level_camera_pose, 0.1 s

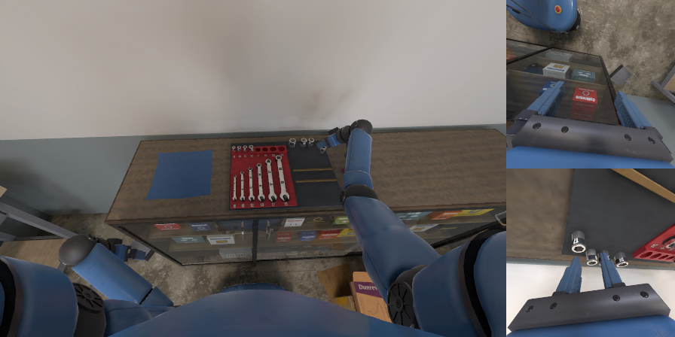R 347 662 657, -31 82 48, -84 0 -54, 37. L -461 740 152, -1 99 12, -100 0 -4, 94. Base. Camera 1743, 0 80 60, 100 0 0
R587666414469582548416500446037 L385685288499599512400500496094 B500500500

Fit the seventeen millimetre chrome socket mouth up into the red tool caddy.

R592668414470582548415500448037
